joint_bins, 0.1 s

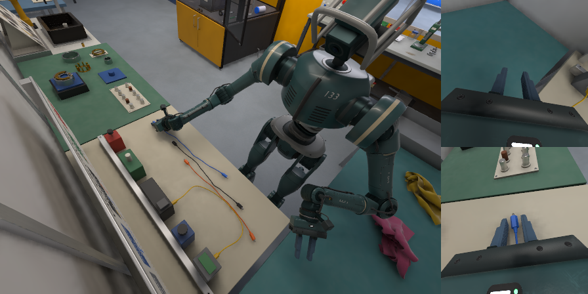R joints 16 34 -11 68 -20 -74 -89, 462 -598 15, 15 -81 -56, -99 -17 -2, 28. L joints 5 41 -29 126 -15 -94 -106, 439 337 137, 63 52 -58, 63 -77 -1, 31. Torso joints 481. Base. Camera 783 186 855, -47 -40 -79, -74 66 10

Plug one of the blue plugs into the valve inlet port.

128 128 128 128 128 127 128 0 128 128 128 128 128 128 128 71 128 128 128 128
